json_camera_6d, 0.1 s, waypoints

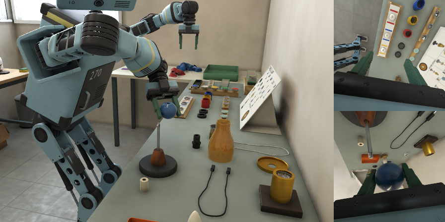R 7 10 928, 25 86 -45, 94 -11 32, 58. L 121 -360 1535, -1 95 33, 98 7 -17, 74. Base. Camera 529, 2 -94 -33
{"right": {"position": [0.007, 0.010, 0.928], "rotation": [-0.221, 0.504, 0.835, 0.942, -0.113, 0.317], "gripper": 0.058}, "left": {"position": [0.121, -0.360, 1.535], "rotation": [0.184, -0.319, 0.930, 0.983, 0.072, -0.169], "gripper": 0.074}, "base": [0.000, 0.000, 0.000]}

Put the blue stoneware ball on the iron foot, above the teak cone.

{"right": {"position": [-0.027, 0.020, 0.927], "rotation": [-0.223, 0.515, 0.828, 0.942, -0.105, 0.319], "gripper": 0.048}, "left": {"position": [0.120, -0.359, 1.535], "rotation": [0.184, -0.320, 0.930, 0.983, 0.072, -0.169], "gripper": 0.074}, "base": [0.000, 0.000, 0.000]}
